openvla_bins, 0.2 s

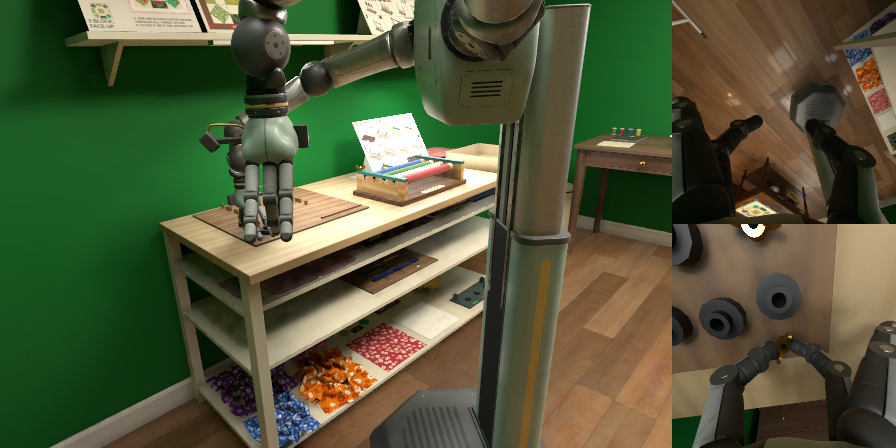R -268 26 1365, 8 95 30, 63 19 -76, 14, tips 0 -17 145, 23 100 132, 0 15 147, -23 102 129. L -86 -12 645, 5 94 34, -1 -34 94, 50, tips 0 35 145, 23 -98 133, 0 -33 147, -23 -99 133. Base. Camera 503, -5 -94 -34

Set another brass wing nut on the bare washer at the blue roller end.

128 126 127 128 128 128 0 128 133 126 128 123 132 128 120 124 128 125 131 128 128 128 128 128 128 101 128 128 128 128 128 128 128 128 128 128 128 128 128 128 128
